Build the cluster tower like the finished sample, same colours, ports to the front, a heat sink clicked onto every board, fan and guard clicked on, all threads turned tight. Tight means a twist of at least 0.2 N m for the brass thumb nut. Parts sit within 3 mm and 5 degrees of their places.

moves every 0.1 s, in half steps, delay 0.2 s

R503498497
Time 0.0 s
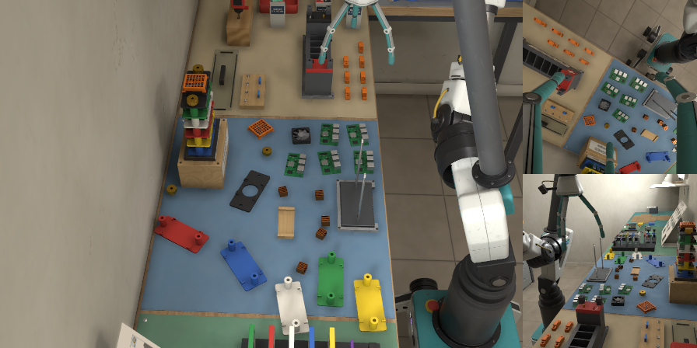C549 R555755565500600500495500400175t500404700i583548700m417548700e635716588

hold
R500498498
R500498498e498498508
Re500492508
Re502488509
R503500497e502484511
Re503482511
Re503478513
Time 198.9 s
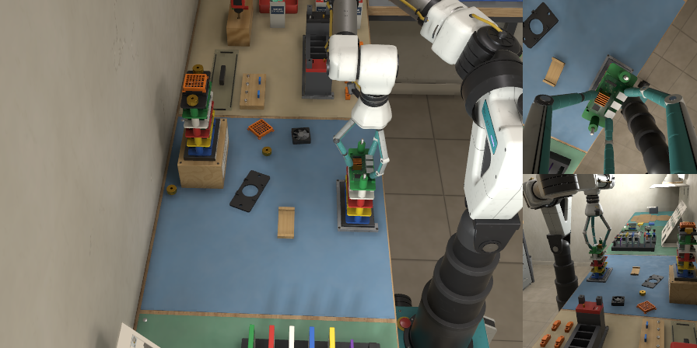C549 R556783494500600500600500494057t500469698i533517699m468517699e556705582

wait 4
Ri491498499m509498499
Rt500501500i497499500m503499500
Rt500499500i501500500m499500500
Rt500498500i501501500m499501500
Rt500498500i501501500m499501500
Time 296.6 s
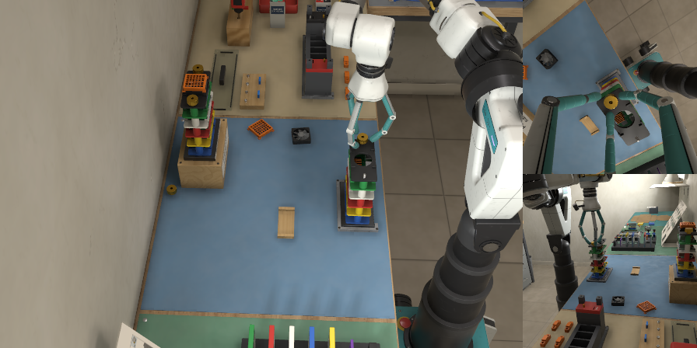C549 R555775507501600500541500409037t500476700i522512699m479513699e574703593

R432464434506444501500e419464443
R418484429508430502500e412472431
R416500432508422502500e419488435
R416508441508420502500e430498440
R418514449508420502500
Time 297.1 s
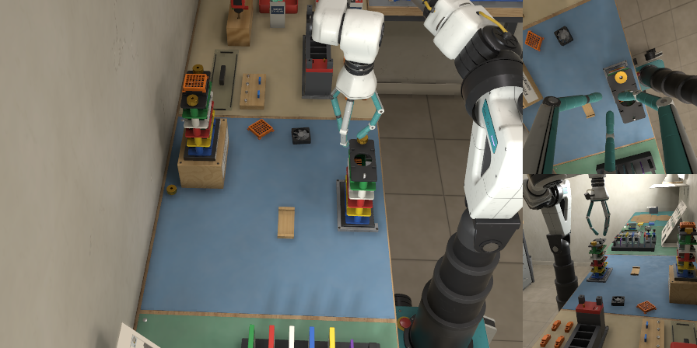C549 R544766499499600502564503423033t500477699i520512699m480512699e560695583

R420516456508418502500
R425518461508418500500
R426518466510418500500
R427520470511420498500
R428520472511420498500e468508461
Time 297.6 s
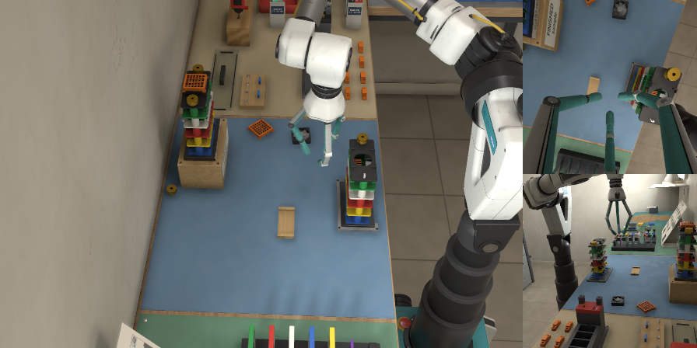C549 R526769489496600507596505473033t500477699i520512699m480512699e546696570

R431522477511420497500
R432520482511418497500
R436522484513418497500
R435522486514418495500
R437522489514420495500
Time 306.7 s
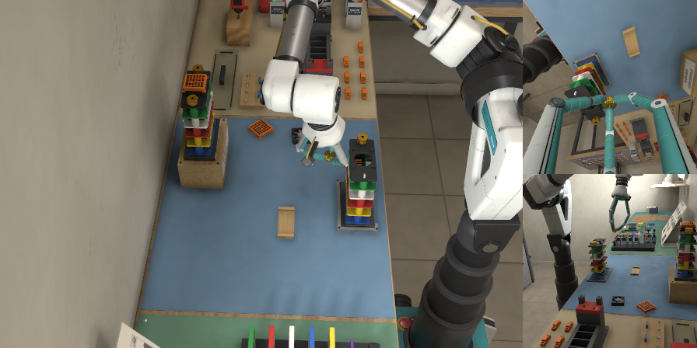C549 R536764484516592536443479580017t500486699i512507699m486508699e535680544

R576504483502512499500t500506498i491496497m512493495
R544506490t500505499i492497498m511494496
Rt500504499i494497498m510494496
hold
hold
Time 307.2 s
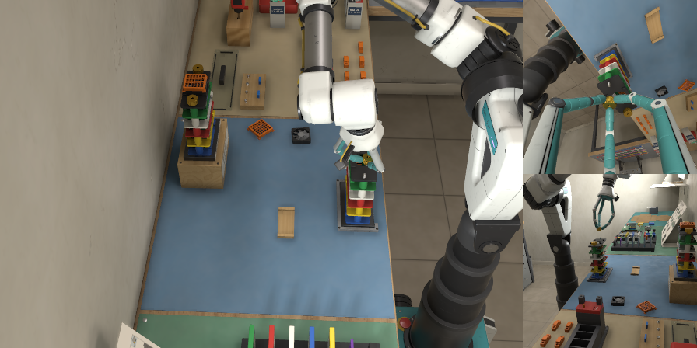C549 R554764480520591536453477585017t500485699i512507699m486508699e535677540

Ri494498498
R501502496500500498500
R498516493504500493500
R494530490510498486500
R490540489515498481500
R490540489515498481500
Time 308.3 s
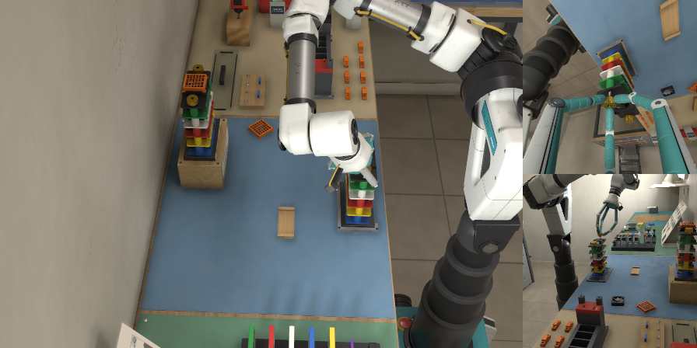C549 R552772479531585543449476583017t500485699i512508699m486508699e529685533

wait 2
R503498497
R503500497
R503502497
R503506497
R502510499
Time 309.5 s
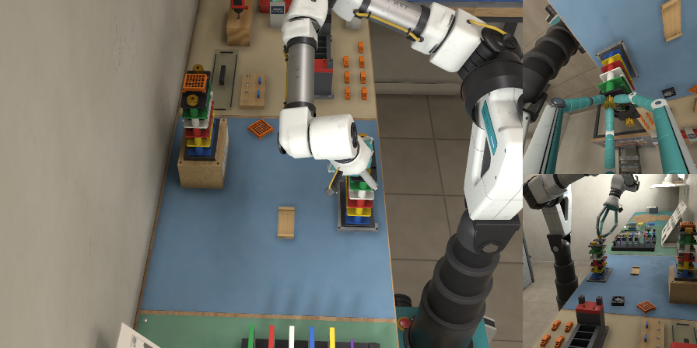C549 R553774479531585543449477583017t500486699i512508699m486508699e528687533

Rt500506498i490495496m514491494
Rt500506498
hold
Rt500503499i495497498m508495497
Rt500501500i499500500m501500500
Rt500499500i501500500m499500500
Rt500498500i502501500m499501500
Rt500497500i502501500m498501500
Rt500497500i503501500m498501500
Rt500493500i507504500m493504500
Rt500493501i507503501
Rt500495501m496502501
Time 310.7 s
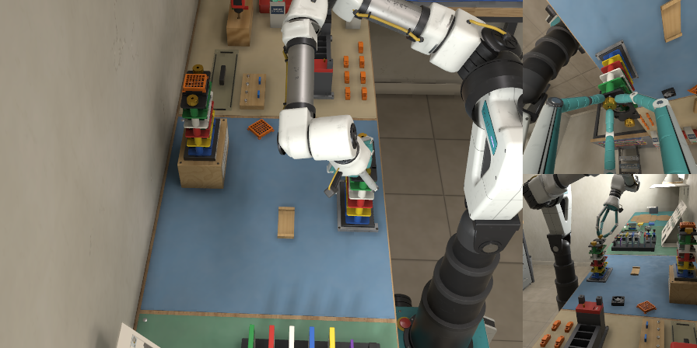C549 R552774479531585543449476583023t500483698i514509699m483510699e528687532

Rm500500501
R502496499497494497500t500499500i501501500
R504488499489482493500e506498516
R506482501480464489500
R505478503469444484500
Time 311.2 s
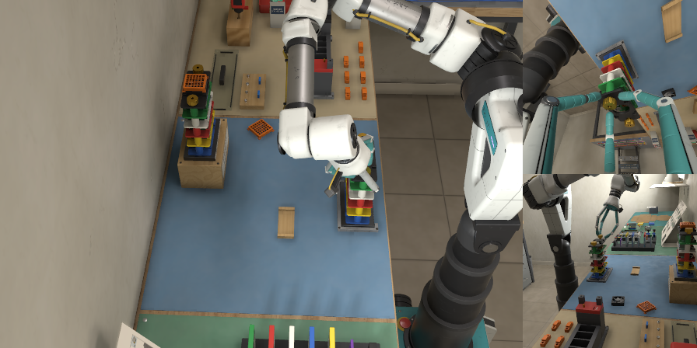C549 R552774479531585543448477582037t500475699i521512700m478513700e528687532

R507480504460424478500
R507484506454404477500e511534564
R509488506450390476500e515536567
R509492506449378480500e519536575
R509494506449370481500e522546577
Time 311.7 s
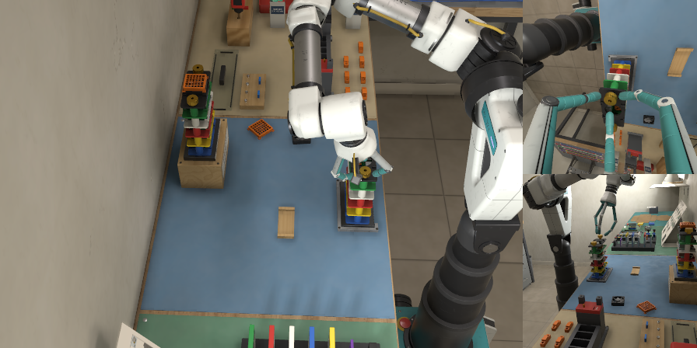C549 R553771480523591533412505548037t500475699i522513699m478512700e530690541

R509498506451364488500e525552576
R509502506457364492500e527552576
R509506506461368499500e532548572
R509508506468380503500e533544568
R507510506474396506500e533540557
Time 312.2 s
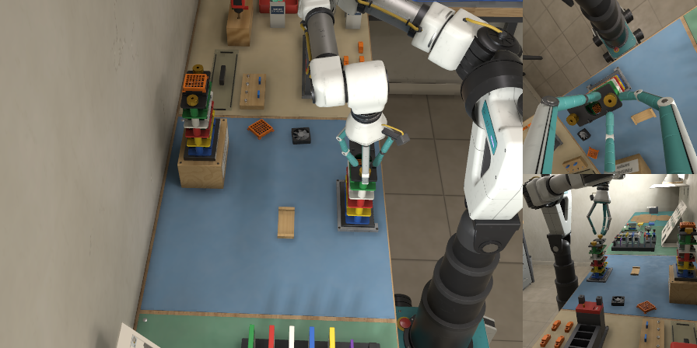C549 R553771480509599514414515452037t500475699i522513699m478512700e535699556

R507510504482418506500
R506510501488440505500
R504508499493460504500
hold
hold
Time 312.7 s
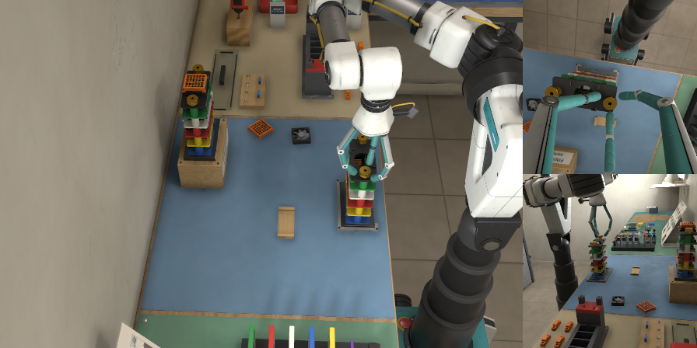C549 R554773481500600501462501408037t500475699i522513699m478512700e540706566

R503498497
hold
hold
R501500496500484500500t500501500i499499500m502499500
R501500496500470498500t500505499i493496498m507496498
R501500496502470499500t500502500i498499500m502499500
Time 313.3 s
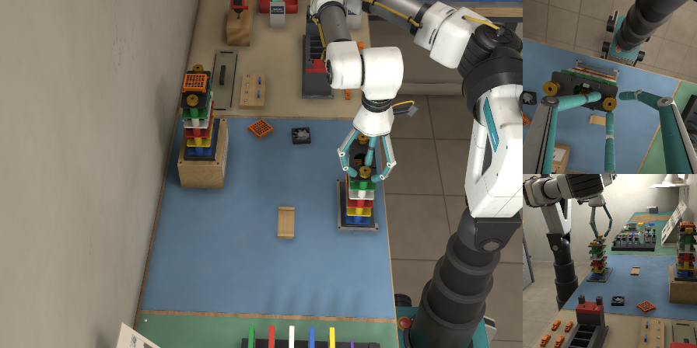C549 R554774481500600500467500406037t500475699i522513699m478512700e541708567

Rt500504500i497498500m504498500
Rt500503501i498498501
Rt500504500m504498500
Rt500504500i497498500
Rt500504499i496498499m505497499
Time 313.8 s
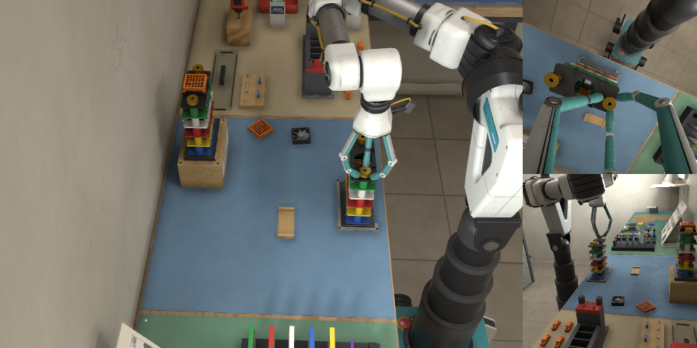C549 R554774481500600501481501402025t500480699i517510699m484509699e540709567

Rt500505498i493496497m508495497
R503498497500504500500t500506498i492496497m509495497
R503498497500528500500i492496497m509495496
R503498497500558500500t500507498
R502498499500596502500m509494497e513484515
R502498499500622502500i491497497
R502498499500638500500t500506498i492498498m508493497
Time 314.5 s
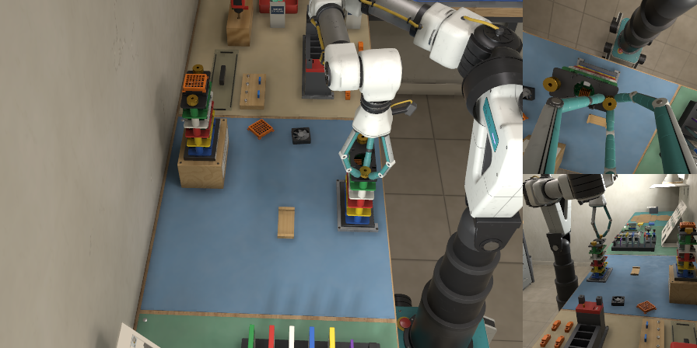C549 R554774481501600501468501405020t500483699i515507699m486509699e540708567

R503498497500644500500e512480511
R503498497500646500500
R503498497500646500500
R503498497500644500500e514480512
R502498499500644500500
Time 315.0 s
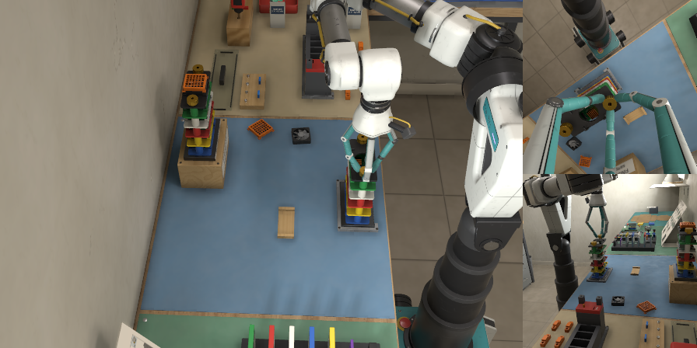C549 R554774481500600500404500472020t500483699i515507699m486509699e541704567

R502498499500644500500i490497497m510491496
R502498499500646500500t500505499i491498498m508492497e516478512
R502498499500646500500
R503498497500646500500
R503498497500646500500i491499497e513478505
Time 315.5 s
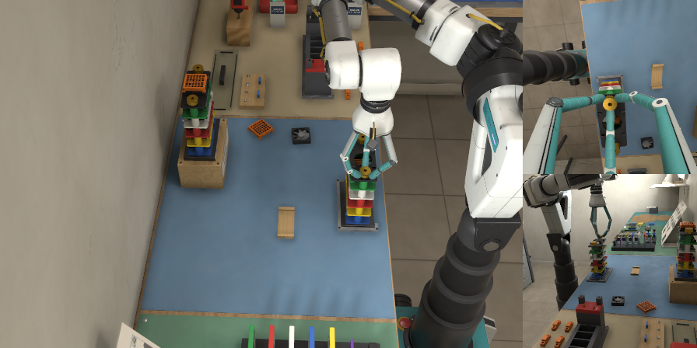C549 R554774481500600500429501570020t500483699i514508699m486509699e543699568

R503498497500646500500
R503498497500644500500t500506498i489497496m509491496
R505498497500644500500t500505498i491498497m508492496e514476503
R503498497500644500500t500506498i489497497m509491496
R503498497500646500500t500507498i488497496m510490495
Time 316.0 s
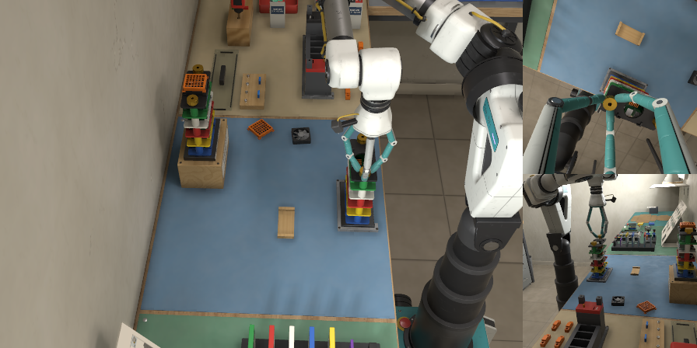C549 R554774481500600499527501596020t500483699i514508699m486509699e544694568

R503498497500646500500t500509498i487496496m512490495e514474501
R503498497500646500500
R503498497500646500500
R503498497500644500500t500505499i491499498m508492497e516470502
R503498497500644500500t500506498i490499497
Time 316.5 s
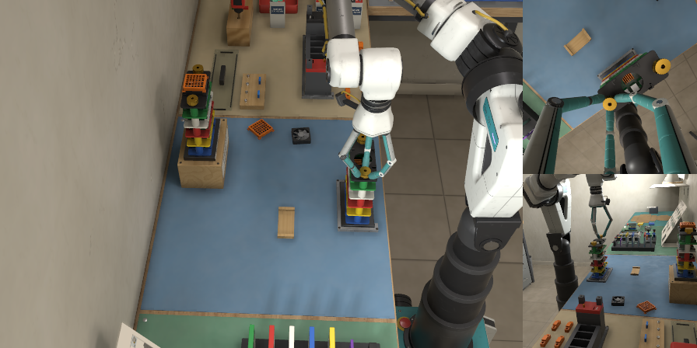C549 R554774481500600500597500523020t500483699i514508699m486508699e546688567

R501498496500644500500t500505498i491500498
R501498496500646498500
R501498496500638498500e515474499
R501498496500598500500i492499498
R501498496500552500500
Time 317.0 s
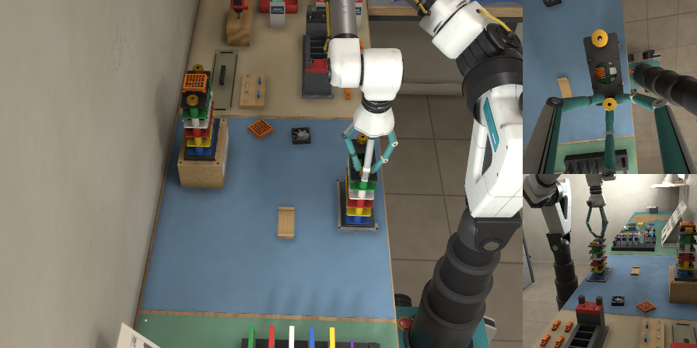C549 R554774481500600500567500426020t500483699i514508699m485508699e548681566

hold
R500498498500504500500t500507498i491498497m510493496
Rt500506499i492499498m509494497
hold
Rt500504499i493499498m507494497
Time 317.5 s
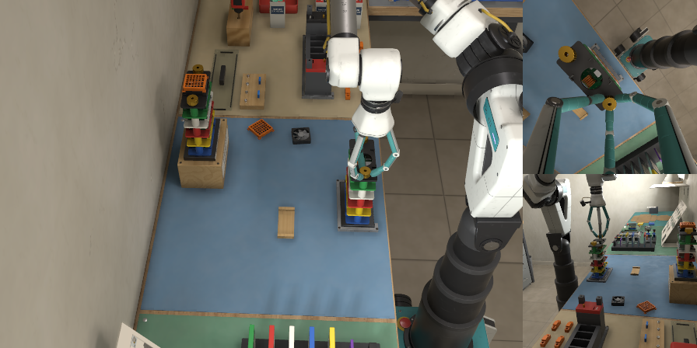C549 R554774481500600500530500405021t500482699i514508699m485508699e549678565

Rt500502499i498499499m502498499
Rt500499500i501500500m499500500
Rt500499500i501501500m499501500
Rt500498500i501501500m498501500
Rt500498500i502502500m498501500
Rt500498500m498501500
Ri502502500m498501500
R503498497500496500500t500499500i502501500m498501500
R503498497500472500500t500499500
R503498497500442500500
R502498499500406500500t500499500
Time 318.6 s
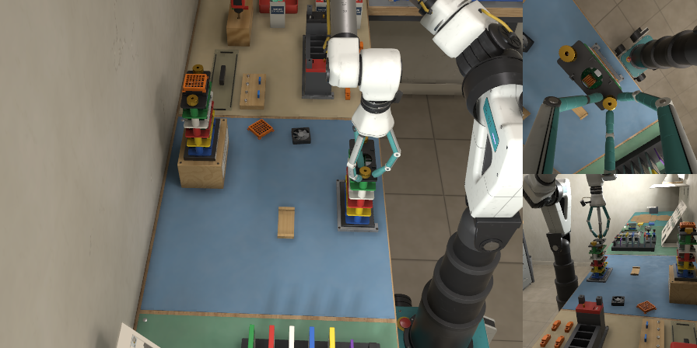C549 R554774481500600500530500405030t500479699i519511699m481511699e549678565

R502498499500380500500e497528514
R502498499500366500500
R503498497500360502500
R503500497500358502500
R502498499500358502500e498530510
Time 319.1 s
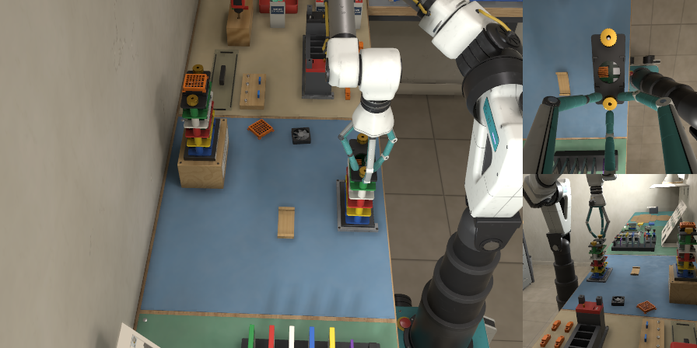C549 R554774481500600500588500452032t500477699i519511699m481511699e548683566

R502498499502358500500
R503498497502358500500
R503498497500358500500e499530512
R500500498500358500500
R502498499500358500500
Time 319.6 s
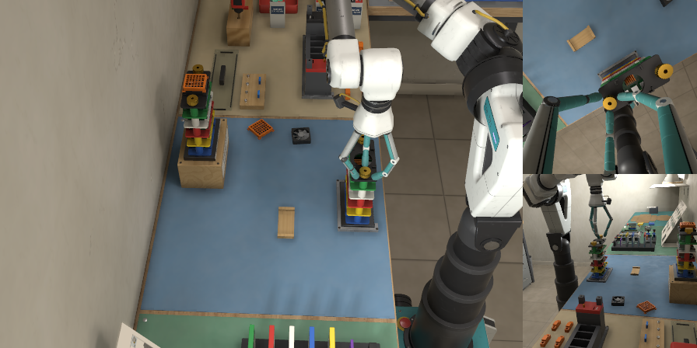C549 R554774481500600500586500552032t500477699i519511699m481511699e545689567

R502498499500356500500e499530512
R503498497500356500500
R501498496500358500500
R503498497500358500500e498526508
R501498496500358500500
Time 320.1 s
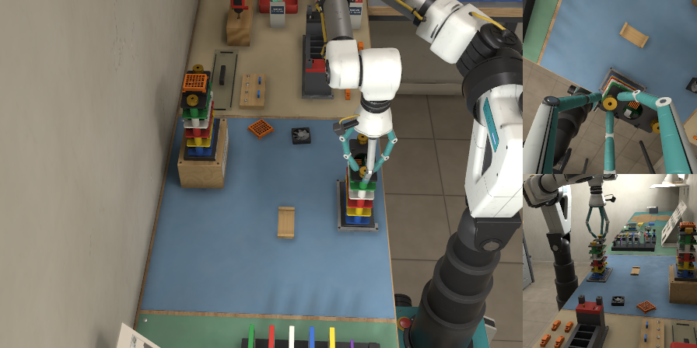C549 R554774481500600500498500600032t500477699i519511699m481511699e544695568

R502498499500358500500
R502498499500358500500e502524511
R502500499500358500500
R503498497500358500500
R503498497500358500500e501522506
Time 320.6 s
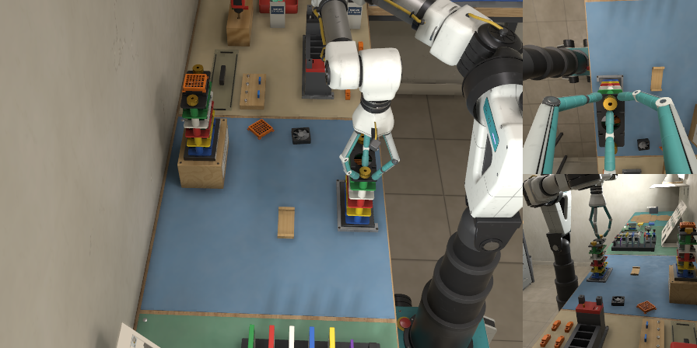C549 R554774481500600500413500549032t500477699i519511699m481511699e542700568

R501498496500358500500
R500498498500358500500
R503500497500356500500e501524506
R502498499500356500500
R503498497500364500500t500502500i498499500m502499500
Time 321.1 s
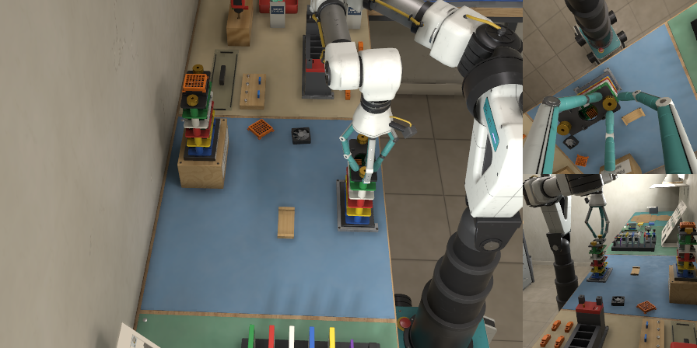C549 R554774481500600500414500449032t500477699i519511699m481511699e541705567

R503498497500404500500t500504500i496498500m504498500
Rm504498500
Rt500504500i496498500m504498500
Rt500501500i499500500m501499500
Rt500504499i495497498m506497498
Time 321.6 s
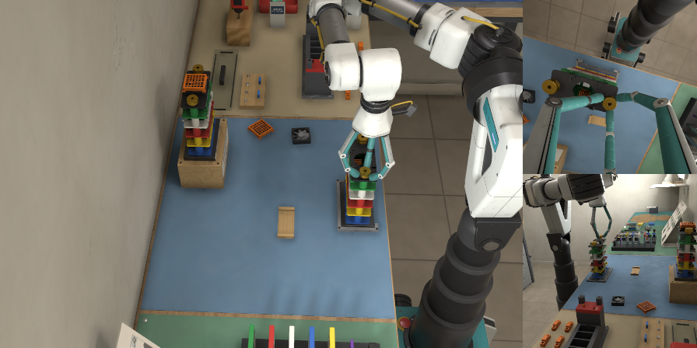C549 R554774481500600500471500404024t500481699i516509699m484509699e540709567

R503498497500504500500t500506498i492495497m510495497
R503498497500528500500t500506498e507494512
R503498497500558500500t500507498i492495498m510495497
R502498499500596500500
R503498497502622500500i491496497m509494497e509482513
R503498497502638500500i491497497
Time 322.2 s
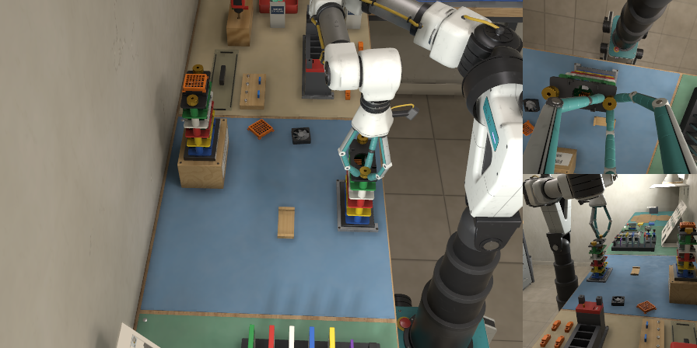C549 R554774481500600500459500409021t500482699i514507699m486509699e541708567

R503498497500644500500
R503498497500644500500e513480515
R502498499500644500500
R503498497500644500500
R503498497500646500500e514480512
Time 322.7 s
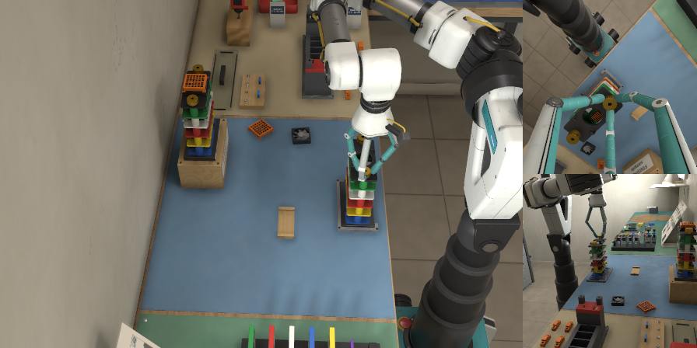C549 R554774481500600500400500493021t500483699i514508699m486509699e542704568

R503498497500646500500m509492496
R503498497500646500500e514476510
R503498497500646500500
R503498497500646500500e515476508
R503498497500646500500
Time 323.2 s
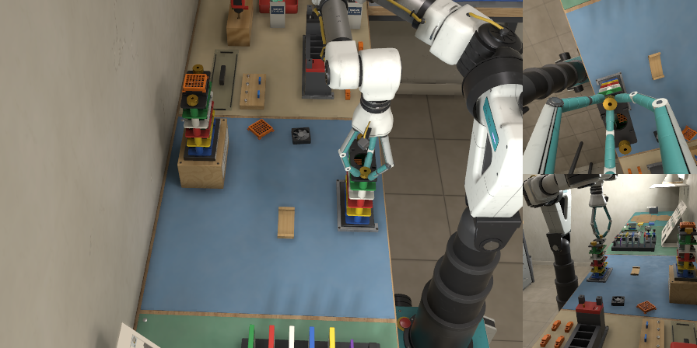C549 R554775481500600500445501584020t500483699i514508699m486509699e543699568

R503498497500644500500t500507498i489495496m510492496
R503498497500644500500t500506498i490496497m508493497e515476508
R502498499500644500500i489495496
R503498497502646500500i490496497
R503498497502646500500e511472505
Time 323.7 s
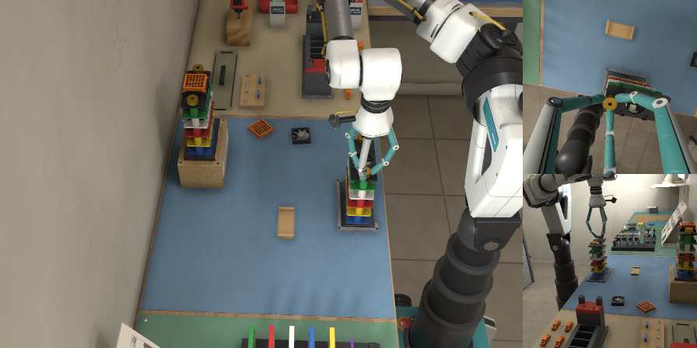C549 R554775481500600499546501589020t500483699i514508699m486508699e544694568

R503498497500646500500m508494497
R503498497500646500500
R503498497500646500500e515474508
R501498496500644500500
R503498497500644500500
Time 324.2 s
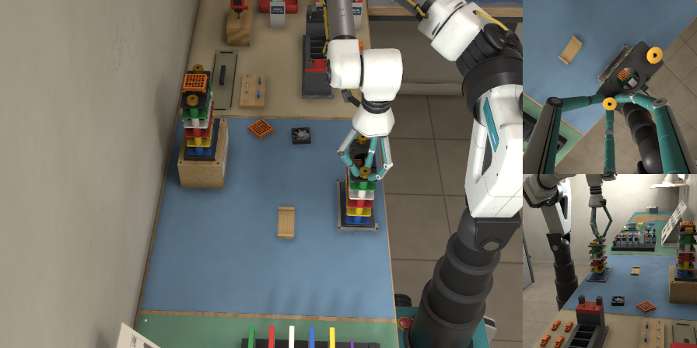C549 R554775481500600500600500502020t500483699i514508699m486508699e546688567

R503498497500644500500e516472502
R502498499500646500500
R502498499500638500500
R502498499500598500500
R503498497500552500500
